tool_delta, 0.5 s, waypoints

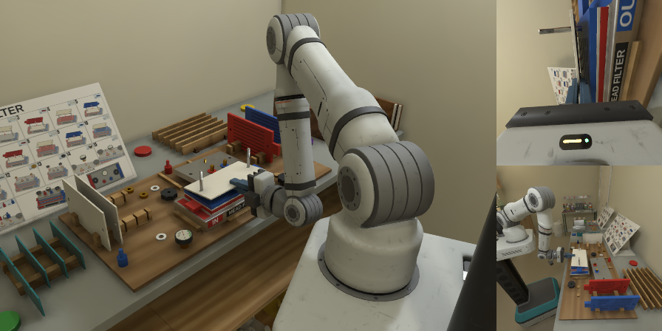R -26 610 947, -70 15 70, 11 99 -11, 3. Base. Camera 703, 1 50 86, 100 -1 0

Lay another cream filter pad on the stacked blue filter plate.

R501500499500500500515 B500500500
